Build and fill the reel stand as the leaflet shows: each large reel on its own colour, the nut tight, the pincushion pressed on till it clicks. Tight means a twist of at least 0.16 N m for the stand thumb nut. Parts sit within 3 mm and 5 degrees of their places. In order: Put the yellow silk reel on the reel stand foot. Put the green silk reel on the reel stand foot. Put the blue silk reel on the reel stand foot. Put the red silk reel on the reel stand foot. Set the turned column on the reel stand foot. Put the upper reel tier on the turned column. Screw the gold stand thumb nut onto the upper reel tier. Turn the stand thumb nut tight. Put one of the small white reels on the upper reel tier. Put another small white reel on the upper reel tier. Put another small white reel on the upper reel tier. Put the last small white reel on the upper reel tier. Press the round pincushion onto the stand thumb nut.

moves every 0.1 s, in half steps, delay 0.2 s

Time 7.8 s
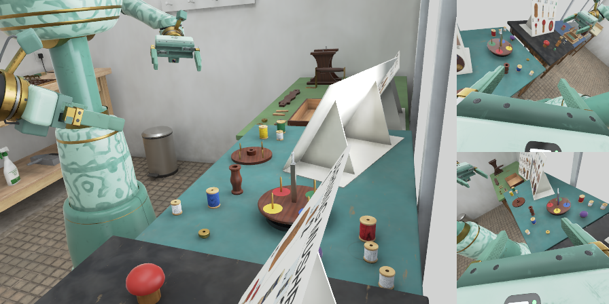C522 R443540401559546567573507432110e362482406 L461539514516545412405484475110e400478596

hold
R503502501491492494500 L504502502505506490500
R507506503476480485500 L512506507510516472500
R512510504464470478500 L518508510515526460500
R515514505458464475500 L522510512517532453500
R516514506454458473500 L526512514521536448500
R518514505452454469500 L527514516523540443500
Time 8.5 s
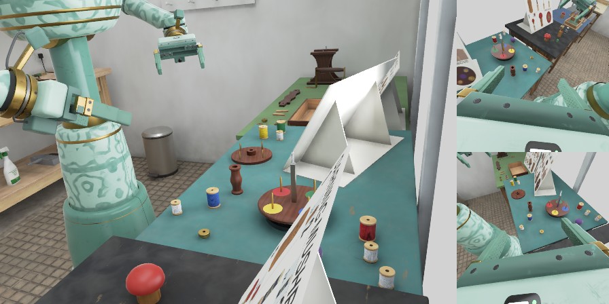C522 R445542402553552567583484446110e364482406 L464541515514549414401508489110e402478596

R517516504452450467500 L527514516523542440500
R517516504451446465500 L528514518523544440500
R515516505452446467500e521508510 L528514518524546442500
R518514505453444468500e522508512 L528516518524548442500
R518514505456442469500 L528516518525550443500
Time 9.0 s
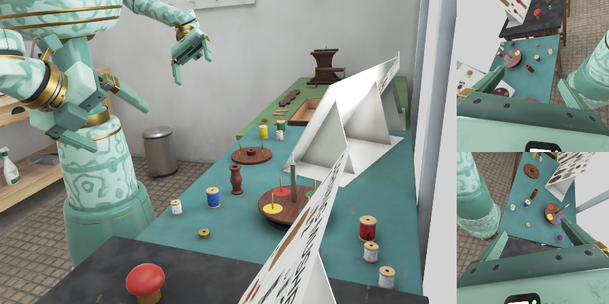C522 R449546403542567562583445503110e370484407 L472544519511560421424557532110e409479596

R518514503458442468500 L530514517524552444500
R518514503459442469500 L530514517523552447500
R518514503459440469500 L529514519525552446500e524502496
R518514503460438471500 L529514519523554447500e522502498
R517512504461436473500 L531514518524556449500
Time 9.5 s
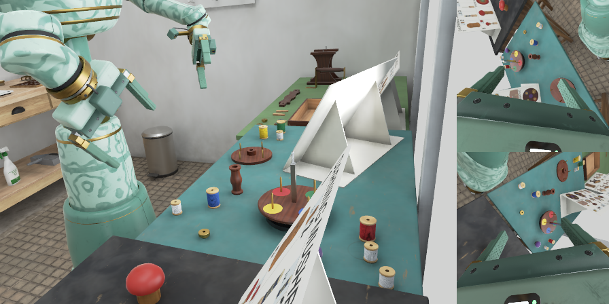C522 R455550404532579552545439565110e375485409 L480549524510571431486570570110e417480596

R518512503461436473500 L532514520525556450500
R518514503462436474500 L531514518525556453500
R518512503465436475500 L531514518525558453500
R520512501465434475500 L532514520526560455500
R518512503464434478500e514500503 L531514518527560457500
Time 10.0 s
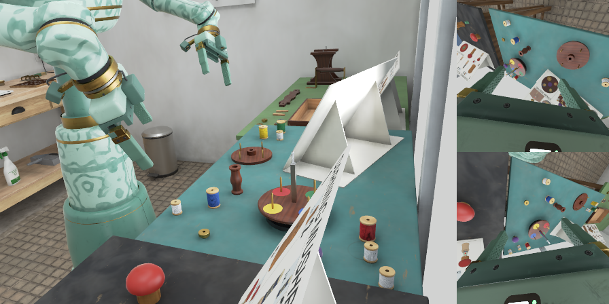C522 R460554405526588539481466592110e380485409 L489553529512581442555543572110e424480596

R518512503465432479500e514500503 L532514520528560458500
R518512503466432481500 L532512520526560459500
R520512501466432481500 L532514520527562461500
R520512501465430482500 L532514520531564463500
R518512503466432484500 L532512520530564466500
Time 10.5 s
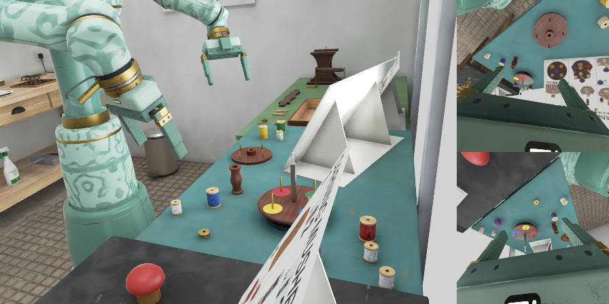C522 R464558405524593527429499570110e384485409 L497556533516587454593502537110e433478596

R520510501467432486500 L532512520529566467500
R521510503466430488500 L533514522532566468500
R521510503466428488500 L535514521533566469500
R520510501467430490500 L535512521533564474500e527496487
R520510501467430493500 L533512522534566476500e527496487
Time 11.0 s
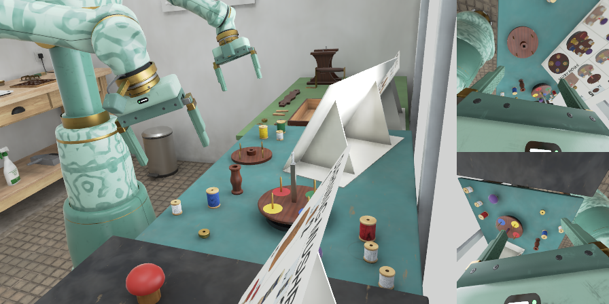C522 R471561406525596511403526499110e388484406 L507560539522593470588467466110e442476595

R519510504467430493500 L532512520535566477500
R519508504465430494500 L533510522536566479500
R518508503467434497500 L532510520536564482500
R517508501470442498500 L531510518534558486500
R516506502475448497500e514498503 L527510516531552489500
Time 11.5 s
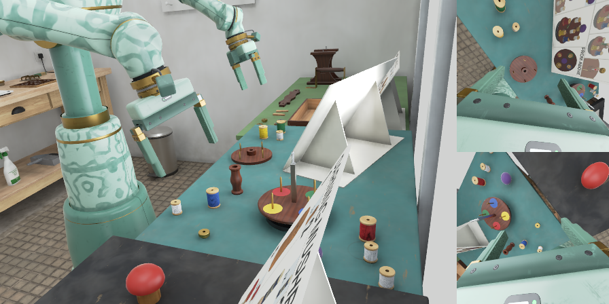C522 R476564407528596499425521437110e394482404 L515564544528595484546472416110e451474592

R513506501478454500500 L523508514530544490500
R511506502478458500500 L519506511526538493500
R507504503486472500500 L513502509517526496500
R504500502 L505500504506512498500
hold
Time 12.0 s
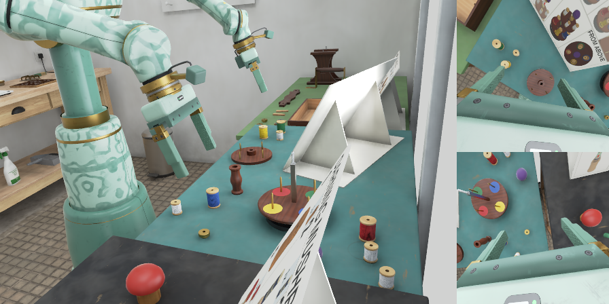C522 R480567407532594490467501406110e398480404 L523567549534594498497499400110e457473587

R498498501500500500500
hold
hold
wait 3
Re496506498 Le498506504
R500498500
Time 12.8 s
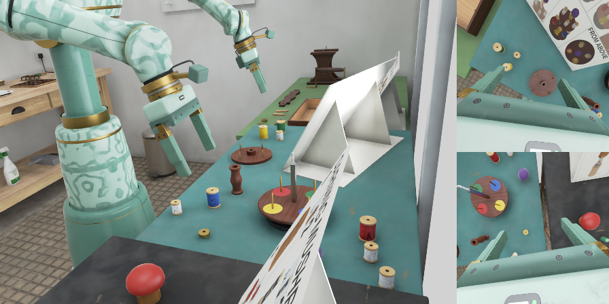C522 R480566407532594489469500405110e399480404 L523566549534594498494500400110e458473587

Re495512492 Le499510510
hold
Re493516493 Le500512512
Re492518491 Le500512514
Re492520491 Le500514514
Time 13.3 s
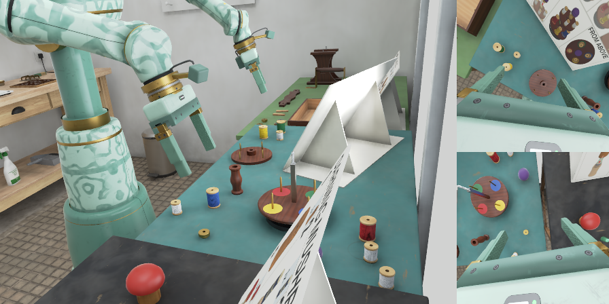C522 R480566407532594489469500405110e398482403 L523567549534594498494500400110e457475588

Re494518490 L500498500e500514512
Re494520490 Le500516514
Re494522490 Le500516514
R500498500e494524490 Le503518515
Re492526488 L500498500e503518515
